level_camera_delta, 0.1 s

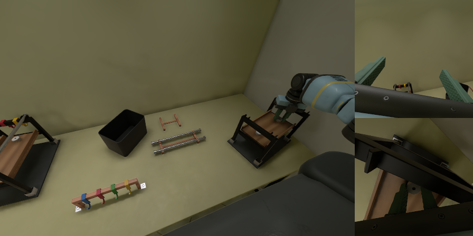R 521 501 513, 0 100 0, 95 0 -32, 25. L -488 20 85, -23 7 97, 91 37 19, 110. Base. Head -20 44. Camera 638, 0 70 72, 100 0 0

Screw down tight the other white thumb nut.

R500500500500546500475 B500500500
